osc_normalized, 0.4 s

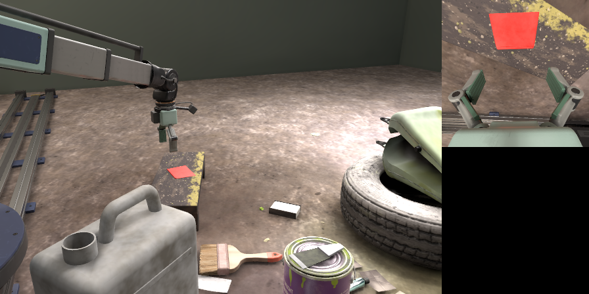R 599 488 197, 0 0 -100, 12 -99 0, 96. Base. Camera 367 -746 654, 30 89 -35, 95 -33 -1

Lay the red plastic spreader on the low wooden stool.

done
